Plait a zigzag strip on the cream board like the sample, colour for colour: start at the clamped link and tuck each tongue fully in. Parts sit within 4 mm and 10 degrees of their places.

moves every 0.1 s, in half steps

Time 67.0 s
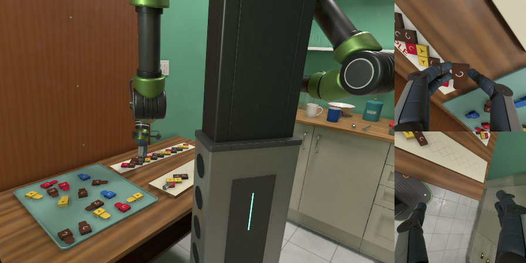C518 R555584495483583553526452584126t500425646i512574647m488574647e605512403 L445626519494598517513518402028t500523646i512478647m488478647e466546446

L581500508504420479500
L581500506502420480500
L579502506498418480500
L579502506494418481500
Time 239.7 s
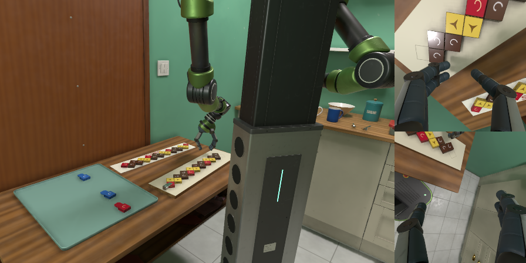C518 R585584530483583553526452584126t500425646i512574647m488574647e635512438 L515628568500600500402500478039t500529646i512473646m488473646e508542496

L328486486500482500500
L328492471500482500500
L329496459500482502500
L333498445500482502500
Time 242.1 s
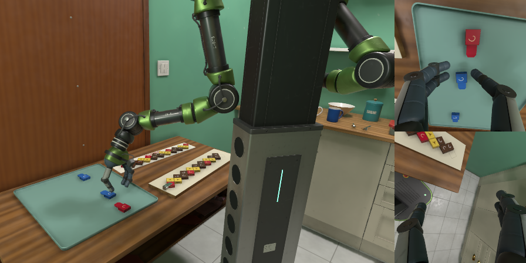C518 R585583530483583553526452584126t500425646i512574647m488574647e635512438 L435627457500600501438501421039t500529646i512473646m488473646e526542470

L551508412498484500500
L544510435498488500500
L532512457498490500500
L518510476
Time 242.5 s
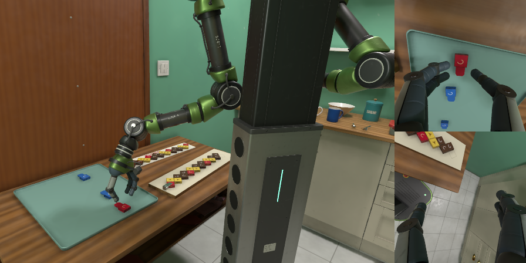C518 R585583530483583553526452584126t500425646i512574647m488574647e635512438 L442629446500600500444500417039t500529646i512473646m488473646e530541478

L509506489
hold
hold
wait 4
L498500502
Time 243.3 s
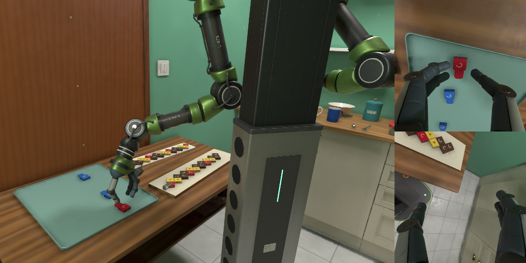C518 R585583530483583553526452584126t500425646i512574647m488574647e635512438 L443629445500600500445500417039t500529646i512473646m488473646e530541478

hold
hold
hold
L500520502
L500542502500502500500
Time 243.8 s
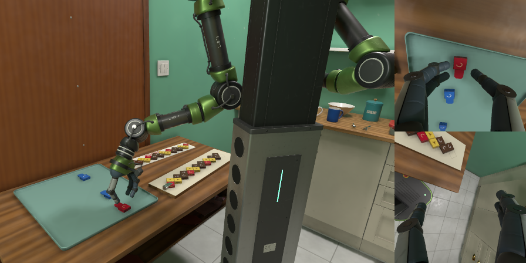C518 R585583530483583553526452584126t500425646i512574647m488574647e635512438 L443630446500600500445500417039t500529646i512473646m488473646e530541478

L500554502
L500550500t500499500
L500536500t500496499i500503500m500503500
L498524500t500499500i500500501m500500501
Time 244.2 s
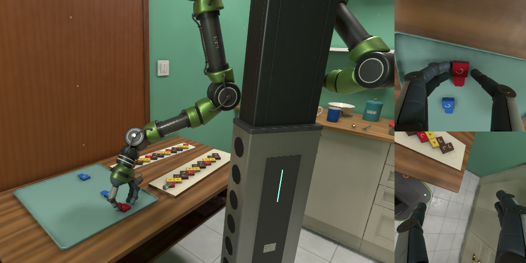C518 R585583530483583553526452584126t500425646i512574647m488574647e635512438 L443638446500600500444500417038t500528646i512473646m488473646e526542477

Lt500496499i500503499m500503499
Lt500501500i500499500m500501500
Li500500499m500501500
Lt500497500i500503500m500503500
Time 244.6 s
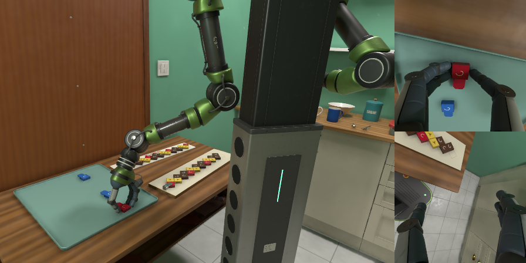C518 R585583530483583553526452584126t500425646i512574647m488574647e635512438 L443639446500600500444500417035t500526645i512474646m488475646e526542477

Li500504500m500504500
L500502500m500505500
Lt500499500i500501500m500501500
Lt500497500i500501500m500501500
Lt500495499i500503499m500503499
hold
Lt500495499i500504499m500504499
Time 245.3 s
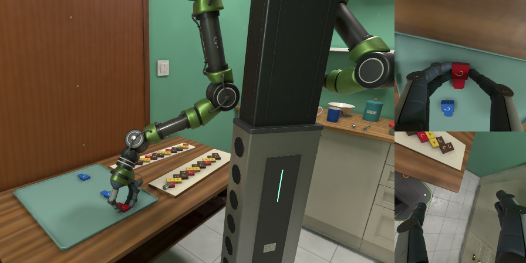C518 R585583530483583553526452584126t500425646i512574647m488574647e635512438 L442639446500600500444500417029t500523645i512477646m488477646e526542477

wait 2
L500488502
L498472504
L488454515500498500500
L477446531500494500500
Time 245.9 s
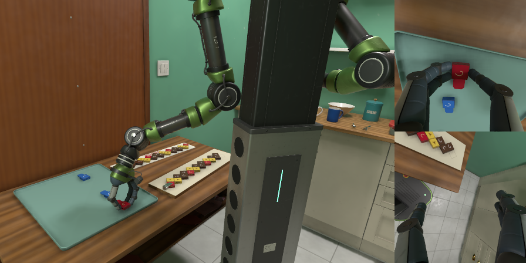C518 R585583530483583553526452584126t500425646i512574647m488574647e635512438 L442636446500600500444500417029t500523645i512477646m488477646e527542477

L458448557500490500500
L446456580500488500500
L438468603502486500500
L442480619502484500500
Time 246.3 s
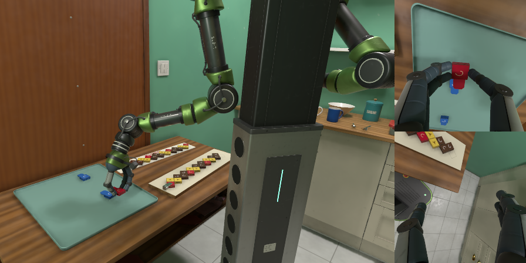C518 R585583530483583553526452584126t500425646i512574647m488574647e635512438 L435628458500600500449500414029t500523645i512477646m488477646e524543470

L447490634502482500500
L457496647500480500500
L472498658502480500500
L485500666502480500500
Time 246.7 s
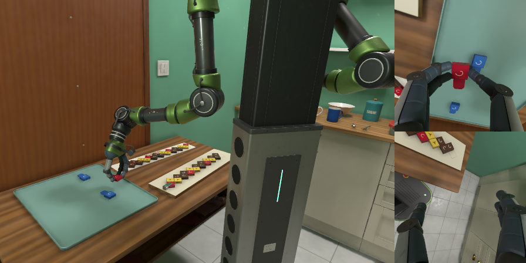C518 R585583530483583553526452584126t500425646i512574647m488574647e635512438 L427627480499600499459499409029t500523645i512477646m488477646e510545466

L503500671502482500500
L518500673502482500500
L534498671504482500500
L547498668504482502500
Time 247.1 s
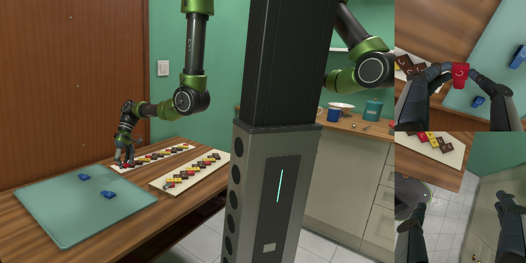C518 R585583530483583553526452584126t500425646i512574647m488574647e635512438 L428627508498600500469499405029t500523645i512477646m488477646e497546472

L565498660506482501500
L578498655508482501500
L593498645510482501500
L603498638510482501500
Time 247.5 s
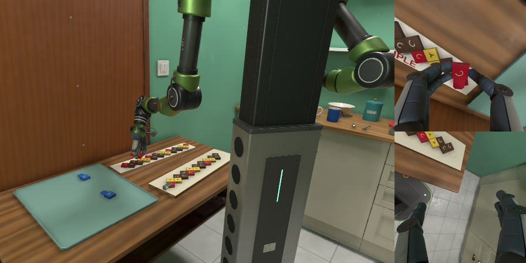C518 R585583530483583553526452584126t500425646i512574647m488574647e635512438 L439627534496600503478502402029t500523645i512477646m488477646e491545482

L616498629510482499500
L623498620510484497500
L634500609510484495500
L641500598510484495500
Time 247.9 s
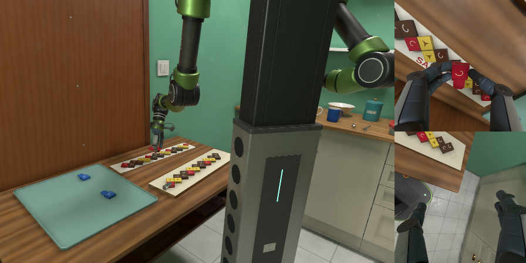C518 R585583530483583553526452584126t500425646i512574647m488574647e635512438 L459626555495600507488506401029t500523645i512477646m488477646e491544491

L650500587507484493500
L655498577505484491500
L661500564503486492500
L664500553501486492500
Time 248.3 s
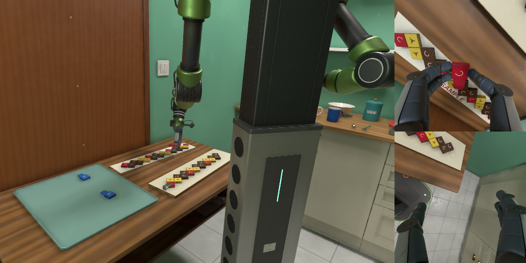C518 R585584530483583553526452584126t500425646i512574647m488574647e635512438 L484626569497600509496509400029t500523645i512477646m488477646e495542500

L669502541499486492500
L670502529497484490500
L673504516493484493500
L674508506491484495500
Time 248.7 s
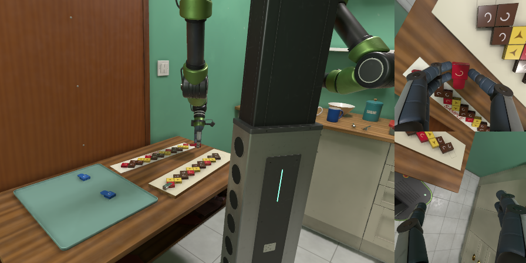C518 R585584530483583553526452584126t500425646i512574647m488574647e635512438 L512626575499600508505508400029t500523645i512477646m488477646e502539508

L672512494490486497500
L669518485490486497500
L652520476490488499500
L630524473494488499500
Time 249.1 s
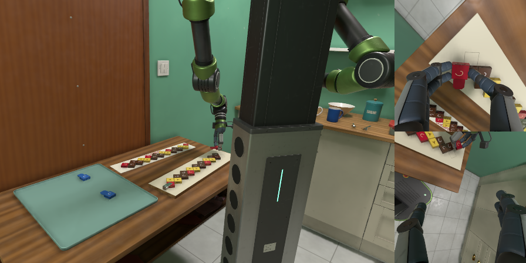C518 R585584530483583553526452584126t500425646i512574647m488574647e635512438 L536629574499600502511502401029t500523645i512477646m488477646e514532518

L588522477
L550520483500494498500
L521512492
hold
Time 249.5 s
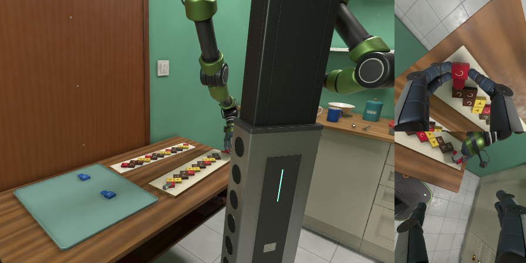C518 R585584530483583553526452584126t500425646i512574647m488574647e635512438 L551632570499600500516500401029t500523645i512477646m488477646e521528522

hold
hold
hold
L494510497500500498500
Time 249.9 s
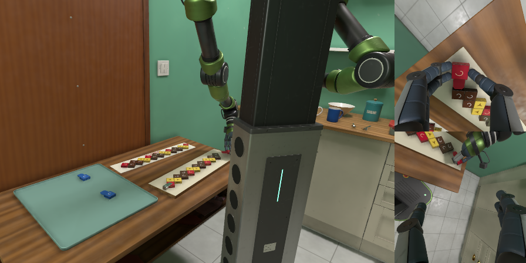C518 R585584530483583553526452584126t500425646i512574647m488574647e635512438 L551633570499600500516500401029t500523645i512477646m488477646e521528522

L489520495500502498500
L485524493
L485518495
L481510496
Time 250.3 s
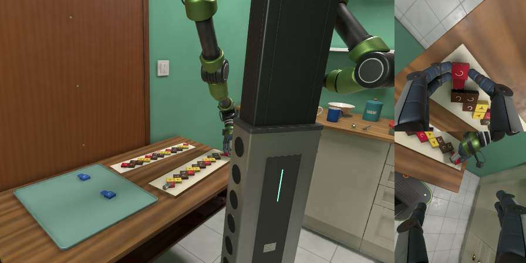C518 R585584530483583553526452584126t500425646i512574647m488574647e635512438 L550636570500600500515500401029t500523645i512477646m488477646e521525526

L478504496
L469500493
L465500492
L463500492
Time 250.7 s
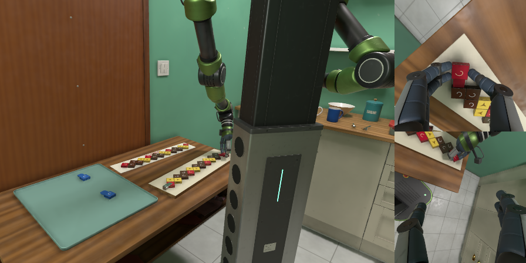C518 R585584530483583553526452584126t500425646i512574647m488574647e635512438 L545636569500600500515500401029t500523645i512477646m488477646e518528522

L465500492
L473500493
L481500494
L490500497
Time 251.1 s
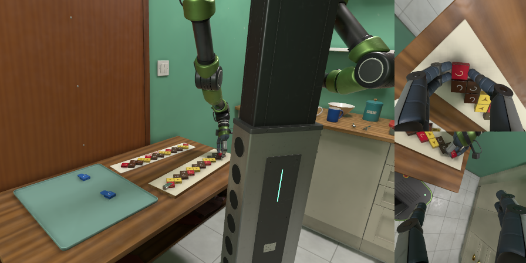C518 R585584530483583553526452584126t500425646i512574647m488574647e635512438 L541636568500600500515500401029t500523645i512477646m488477646e515532519

hold
hold
hold
Lt500497499i500502500m500502500
Lt500499500i500501500m500501500
